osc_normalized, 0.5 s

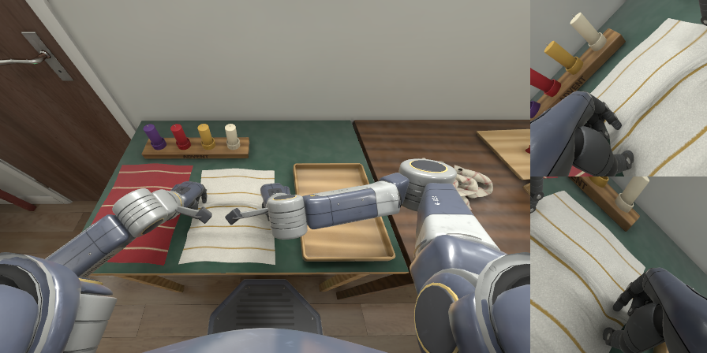R 361 -10 16, 0 0 -100, 99 12 0, 15, tips 15 23 125, 16 64 126, 6 43 74, -10 40 66, -22 39 60. L 367 193 15, 0 -1 -100, -99 16 0, 19, tips 15 -24 124, 15 -73 125, 7 -43 74, -10 -40 66, -22 -40 60. Base. Head 0 55. Camera 102 1 557, 57 0 -82, 0 -100 0

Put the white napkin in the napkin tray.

[0.000, 0.000, 0.000, 0.000, 0.000, 0.000, 0.83, -0.002, -0.012, 0.002, 0.006, -0.051, -0.003, 0.000, 0.000, 0.000, 0.000, 0.000, 0.000, 0.000, 0.000, 0.000, 0.002, 0.002, -0.002, 0.000, 0.000, 0.000, 0.80, 0.006, -0.040, -0.009, 0.006, 0.057, -0.007, 0.000, 0.000, -0.007, 0.000, 0.000, -0.011, 0.002, 0.000, -0.007, 0.000, 0.000, 0.000, 0.000, 0.000]
